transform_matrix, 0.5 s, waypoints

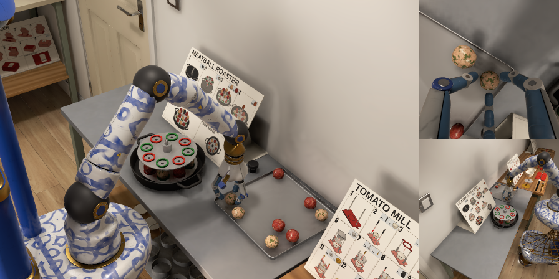R 528 1 41, -2 1 -100, -1 100 1, 46, tips 0 -31 147, 27 15 146, -27 15 146. Base. Camera -262 -990 1235, 46 65 -61, 82 -58 0
matrix: -1.000 -0.011 -0.016 0.528 -0.011 1.000 0.015 0.001 0.016 0.015 -1.000 0.041; gripper: 0.046; thumb: 0.000 -0.031 0.147; index: 0.027 0.015 0.146; middle: -0.027 0.015 0.146
base: 0.000 0.000 0.000

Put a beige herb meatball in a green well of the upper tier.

matrix: -1.000 -0.010 -0.014 0.527 -0.010 1.000 0.015 0.001 0.013 0.015 -1.000 0.025; gripper: 0.021; thumb: 0.000 -0.023 0.147; index: 0.020 0.012 0.146; middle: -0.020 0.012 0.146
